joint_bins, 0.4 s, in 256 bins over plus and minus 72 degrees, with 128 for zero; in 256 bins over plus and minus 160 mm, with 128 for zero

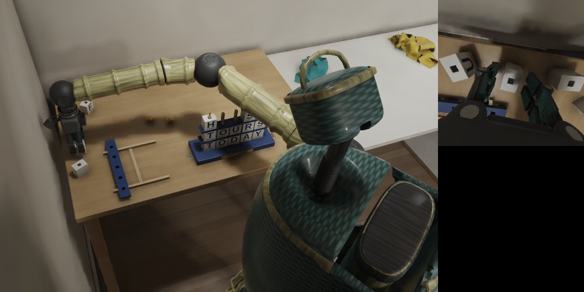R joints 95 10 82 65 -83 -85 4, 894 96 53, 0 1 -100, 77 -64 0, 56. Torso joints 588. Base. Camera -58 623 1178, 36 -56 -75, -80 -60 6

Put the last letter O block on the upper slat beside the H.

128 128 128 129 127 128 128 49 128 128 128 128
